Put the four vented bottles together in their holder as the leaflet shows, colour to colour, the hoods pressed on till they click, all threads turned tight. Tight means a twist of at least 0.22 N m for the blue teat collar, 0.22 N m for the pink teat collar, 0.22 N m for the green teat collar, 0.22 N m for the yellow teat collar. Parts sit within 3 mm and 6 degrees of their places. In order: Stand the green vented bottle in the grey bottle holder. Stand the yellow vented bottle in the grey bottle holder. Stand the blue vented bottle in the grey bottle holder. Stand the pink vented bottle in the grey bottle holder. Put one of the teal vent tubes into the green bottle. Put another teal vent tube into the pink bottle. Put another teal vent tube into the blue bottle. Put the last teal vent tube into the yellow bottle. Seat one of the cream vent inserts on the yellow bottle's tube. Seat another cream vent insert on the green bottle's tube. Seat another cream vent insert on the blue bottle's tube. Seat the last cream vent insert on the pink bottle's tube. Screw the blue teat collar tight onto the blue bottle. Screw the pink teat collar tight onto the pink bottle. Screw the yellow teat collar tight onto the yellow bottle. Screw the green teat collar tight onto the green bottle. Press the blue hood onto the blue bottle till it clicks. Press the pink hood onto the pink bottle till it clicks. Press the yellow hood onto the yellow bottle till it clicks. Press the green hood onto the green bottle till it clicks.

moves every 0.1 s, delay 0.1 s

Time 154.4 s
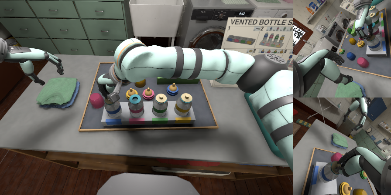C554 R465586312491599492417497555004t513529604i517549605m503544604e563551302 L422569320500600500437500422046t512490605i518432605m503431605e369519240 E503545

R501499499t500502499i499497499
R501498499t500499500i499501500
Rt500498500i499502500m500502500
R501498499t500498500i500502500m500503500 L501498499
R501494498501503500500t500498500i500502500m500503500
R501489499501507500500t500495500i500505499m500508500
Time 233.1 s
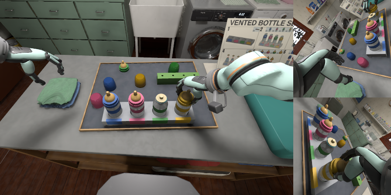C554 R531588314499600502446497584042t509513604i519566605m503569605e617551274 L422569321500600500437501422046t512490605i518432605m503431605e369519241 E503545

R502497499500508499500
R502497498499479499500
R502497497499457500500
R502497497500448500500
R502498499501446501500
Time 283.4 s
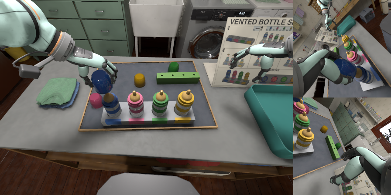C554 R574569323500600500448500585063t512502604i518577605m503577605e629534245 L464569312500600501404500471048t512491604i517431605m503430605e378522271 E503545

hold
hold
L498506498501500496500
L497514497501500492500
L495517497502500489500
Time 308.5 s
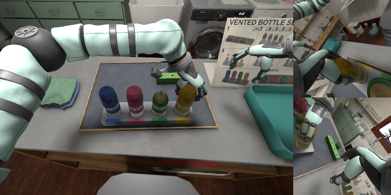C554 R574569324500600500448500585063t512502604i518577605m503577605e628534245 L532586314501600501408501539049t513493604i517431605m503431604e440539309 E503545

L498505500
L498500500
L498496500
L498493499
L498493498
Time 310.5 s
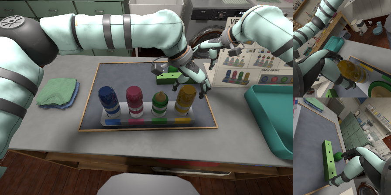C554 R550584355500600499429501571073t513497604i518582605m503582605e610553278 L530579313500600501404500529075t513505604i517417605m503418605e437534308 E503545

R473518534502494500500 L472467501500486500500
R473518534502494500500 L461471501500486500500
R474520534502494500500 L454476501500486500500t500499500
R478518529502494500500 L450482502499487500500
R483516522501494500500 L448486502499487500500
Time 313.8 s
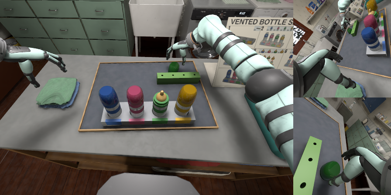C554 R533601380500600500417500556073t513497604i518582605m503582605e573559299 L422568320500600500437500422074t513504605i517418605m504418605e368522240 E503545

R501522498500500501500
R501525498
R501523498
R501515498
R501507497
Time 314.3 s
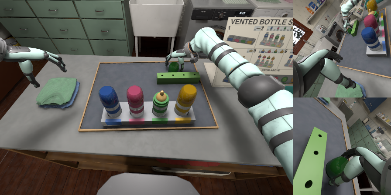C554 R533613380500600500417500556073t513497604i518582605m503582605e570564298 L422569320500600500437500422074t513504605i517418605m504418605e368522240 E503545

R501502497
R501499498
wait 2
Rt500505500i500496500m500497500
Rt500510500i500491500m500491500
Rt500514500i500487500m500487500
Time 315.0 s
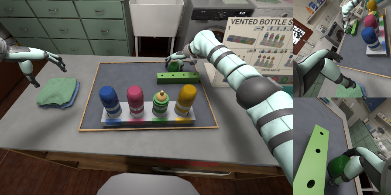C554 R533614380500600500417500556072t513497604i518582605m503582605e570565298 L422569320500600500437500422074t513504605i517418605m504418605e368522240 E503545

Rt500513500i500487500m500488500
Rt500506500i500494500
Ri500498500m501500500
Rt500511500i500495500m500499500
Rt500518499i499491500m500497500
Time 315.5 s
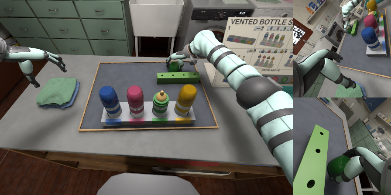C554 R533614380500600500417500556052t513506604i518571605m503571605e570565298 L422569320500600500437500422074t513504605i517418605m504418605e368522240 E503545

Rt501519498i499489499m500495499
R501495498i499488499m500494499
R501491498
R500484496
R499477493
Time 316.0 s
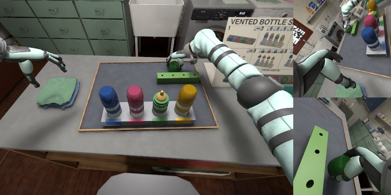C554 R533613380500600500417500556049t513510604i518571605m503571605e570565298 L422569320500600500437500422074t513504605i517418605m504418605e368522240 E503545

R497470487
R494465480e524490496
R491463472e527488494
R490464466e527489492
R489466463e524488492
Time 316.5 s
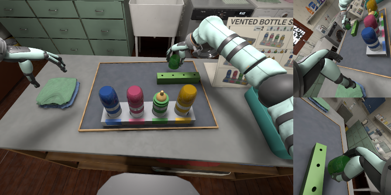C554 R530597372500600501417500556048t513510604i517571605m503571605e583560295 L422569320500600500437500422074t513504605i517418605m504418605e368522240 E503545

R487468461
R486470460
R486472459
R486474458
R486476456
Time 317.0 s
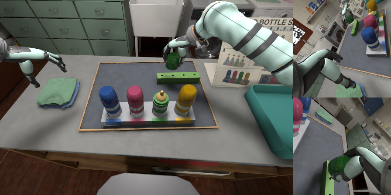C554 R523580351500600501417499556048t513510604i517571605m503571605e595553291 L422569320500600500437500422074t513504605i517418605m504418605e368522240 E503545

R486478455
R485479455499499500500
R484482455
R484485455
R487492460
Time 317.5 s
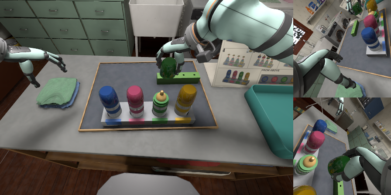C554 R514569327500600501417499556048t513510604i517571605m503571605e600544288 L422569320500600500437500422074t513504605i517418605m504418605e368522240 E503545

R490499467
R494504479
R497507489
R499505495
hold
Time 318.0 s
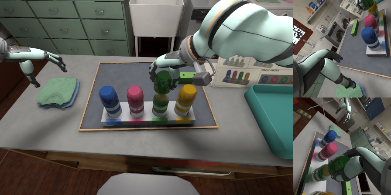C554 R509570312500600501417500555048t513510604i517571605m503571605e600541288 L422569320500600500437500422074t513504605i517418605m504418605e368522240 E503545

hold
hold
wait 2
R501499500
hold
hold
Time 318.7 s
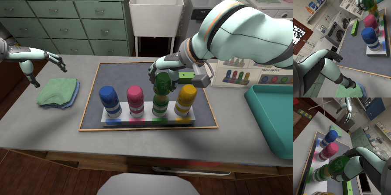C554 R509570312500600500417500555048t513510604i517571605m503571605e600541288 L422569320500600500437500422074t513504605i517418605m504418605e368522240 E503545

hold
R502506498502500503500
R504513497504500506500t500516498i500488499
R506516496506500508500
R507516496506500509500
R505514497506500509500
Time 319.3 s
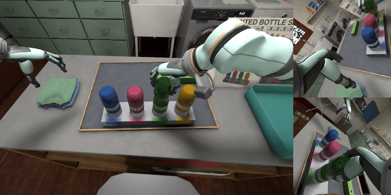C554 R510575312492600506417490555048t513510604i518571605m503571605e605548285 L422569320500600500437500422074t513504605i517418605m504418605e368522240 E503545

R503511497505500507500
R502508497
R500504499501500501500
R498502501
R497501502
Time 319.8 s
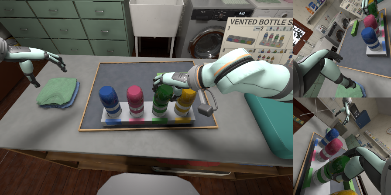C554 R511581311482598512419478554050t512508604i518571605m503571605e609557280 L422569320500600500437500422074t513504605i517418605m504418605e368522240 E503545

R498500501499500498500
R499501500497500496500
R498502500495500493500
R497501500494500490500
R498502500494500491500
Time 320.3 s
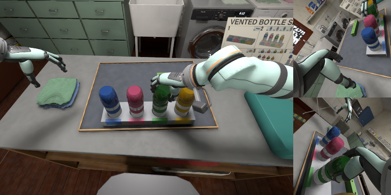C554 R509583312488599508417486555051t512508604i518571605m503571605e606556283 L422569320500600500437500422074t513504605i517418605m504418605e368522240 E503545

R500504500495500493500
R501502499
hold
R502500499500500500500
hold
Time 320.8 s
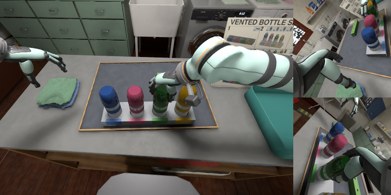C554 R509584312499600501417499555051t512508604i518571605m503571605e602551287 L422569320500600500437500422074t513504605i517418605m504418605e368522240 E503545

hold
R501503499t502523497i499486499m501493500
R501506499t504536491i499477496m501488498
R501507499t505543486i499471494m501485497
R501509499
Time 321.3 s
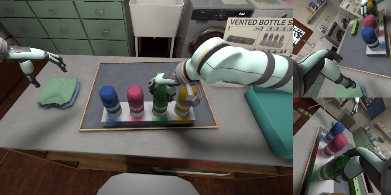C554 R509585313499600501417499555050t512509604i518571605m503571605e602552287 L422569320500600500437500422074t513504605i517418605m504418605e368522241 E503545

R502510499t505543485i499470493m500484497
R501510499t505544485
R501510499m501484497
hold
R501505499
R501500499
